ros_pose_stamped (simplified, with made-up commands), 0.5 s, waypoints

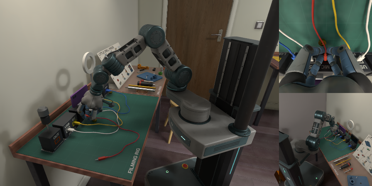R 568 -205 843, 32 -21 -93, 94 23 27, 18, tips 0 -18 158, 18 0 157, 0 19 158, -20 0 158. Base. Camera 551 588 1361, -29 -84 -46, -95 32 0
pose: {position: {x: 0.5676, y: -0.2050, z: 0.8427}, orientation: {x: 0.620, y: 0.761, z: 0.020, w: 0.192}}
gripper: {position: 0.0183}
thumb: {thumb_x: 0.0000, thumb_y: -0.0179, thumb_z: 0.1575}
index: {index_x: 0.0181, index_y: 0.0000, index_z: 0.1575}
middle: {middle_x: 0.0000, middle_y: 0.0194, middle_z: 0.1576}
ring: {ring_x: -0.0200, ring_y: 0.0000, ring_z: 0.1579}
base: {forward: 0.0000, left: 0.0000, turn_left: 0.000}

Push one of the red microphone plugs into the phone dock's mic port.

pose: {position: {x: 0.5677, y: -0.2047, z: 0.8416}, orientation: {x: 0.620, y: 0.760, z: 0.020, w: 0.192}}
gripper: {position: 0.0156}
thumb: {thumb_x: 0.0000, thumb_y: -0.0145, thumb_z: 0.1568}
index: {index_x: 0.0089, index_y: 0.0000, index_z: 0.1577}
middle: {middle_x: 0.0000, middle_y: 0.0197, middle_z: 0.1572}
ring: {ring_x: -0.0200, ring_y: 0.0000, ring_z: 0.1575}
